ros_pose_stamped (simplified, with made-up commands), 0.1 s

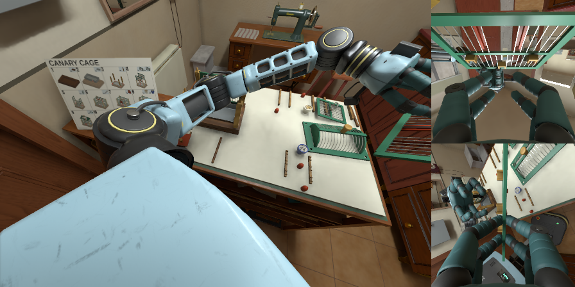R 505 -137 370, 0 71 -70, 1 -70 -71, 0, tips 19 -5 130, 19 9 131, -19 8 131, -19 -6 130. L 538 -48 371, -2 -100 1, 100 -2 0, 33, tips 19 23 131, 19 -25 131, -19 -22 131, -19 22 131. Base. Head 51 57. Camera 98 54 537, 33 42 -84, 78 -62 0
right_pose: {position: {x: 0.5050, y: -0.1367, z: 0.3697}, orientation: {x: -0.923, y: -0.003, z: -0.001, w: 0.384}}
right_gripper: {position: 0.0000}
right_thumb: {thumb_x: 0.0186, thumb_y: -0.0050, thumb_z: 0.1305}
right_index: {index_x: 0.0186, index_y: 0.0089, index_z: 0.1308}
right_middle: {middle_x: -0.0186, middle_y: 0.0081, middle_z: 0.1309}
right_ring: {ring_x: -0.0186, ring_y: -0.0058, ring_z: 0.1302}
left_pose: {position: {x: 0.5384, y: -0.0475, z: 0.3707}, orientation: {x: 0.502, y: 0.492, z: -0.508, w: 0.499}}
left_gripper: {position: 0.0326}
left_thumb: {thumb_x: 0.0187, thumb_y: 0.0235, thumb_z: 0.1310}
left_index: {index_x: 0.0186, index_y: -0.0253, index_z: 0.1310}
left_middle: {middle_x: -0.0186, middle_y: -0.0224, middle_z: 0.1311}
left_ring: {ring_x: -0.0186, ring_y: 0.0222, ring_z: 0.1310}
base: {forward: 0.0000, left: 0.0000, turn_left: 0.000}
head: {pan: 0.896, tilt: 1.000}

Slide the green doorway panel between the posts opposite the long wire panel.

right_pose: {position: {x: 0.5050, y: -0.1369, z: 0.3698}, orientation: {x: -0.923, y: -0.003, z: -0.001, w: 0.385}}
right_thumb: {thumb_x: 0.0186, thumb_y: 0.0250, thumb_z: 0.1085}
right_index: {index_x: 0.0186, index_y: -0.0344, index_z: 0.0929}
right_middle: {middle_x: -0.0186, middle_y: -0.0355, middle_z: 0.0921}
right_ring: {ring_x: -0.0186, ring_y: 0.0340, ring_z: 0.0944}
left_pose: {position: {x: 0.5385, y: -0.0417, z: 0.3706}, orientation: {x: 0.503, y: 0.491, z: -0.509, w: 0.498}}
left_gripper: {position: 0.0309}
left_thumb: {thumb_x: 0.0187, thumb_y: 0.0233, thumb_z: 0.1311}
left_index: {index_x: 0.0186, index_y: -0.0237, index_z: 0.1307}
left_middle: {middle_x: -0.0186, middle_y: -0.0232, middle_z: 0.1312}
left_ring: {ring_x: -0.0186, ring_y: 0.0236, ring_z: 0.1308}
head: {pan: 0.894, tilt: 1.000}
